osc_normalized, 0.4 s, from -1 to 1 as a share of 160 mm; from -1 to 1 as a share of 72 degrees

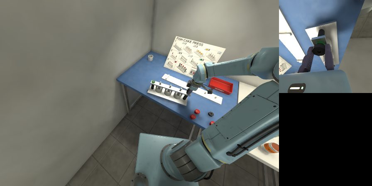R 462 -101 118, 1 3 -100, -95 30 0, 31. Camera 13 195 637, 61 8 -79, 13 -99 0

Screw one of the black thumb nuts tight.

[0.050, 0.052, -0.007, -0.002, 0.000, -0.631, 0.98]
